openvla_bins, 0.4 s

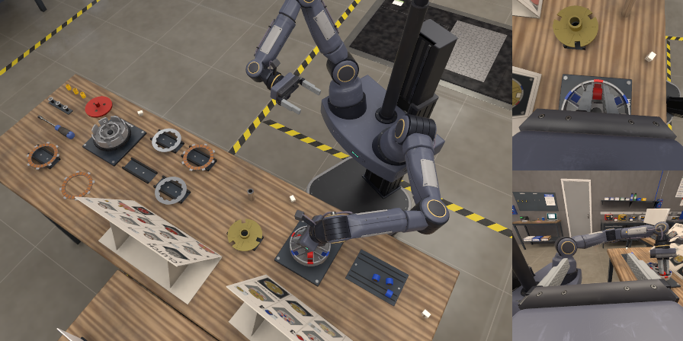R 177 -240 1392, 77 54 -33, -63 62 -46, 110. L 143 218 1339, -37 24 90, 56 -72 42, 17. Base. Camera 1329, -7 -54 -84

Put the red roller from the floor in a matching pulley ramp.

128 128 128 128 128 128 255 128 130 133 128 128 128 28 128 128 128
